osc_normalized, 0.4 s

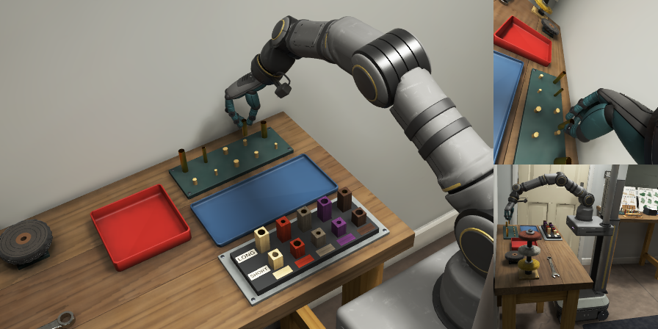R 640 74 909, 0 0 -100, 65 76 0, 4, tips 13 29 104, 20 46 105, 5 45 105. Base. Camera -251 511 1673, 67 -33 -67, -50 -86 -8

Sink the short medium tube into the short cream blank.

[-0.575, 0.225, 0.154, -0.001, -0.013, 0.535, 1.00, 0.000, 0.000, 0.000, 0.000, 0.000, 0.000, 0.000, 0.000, 0.000, 0.000, 0.000, 0.000]
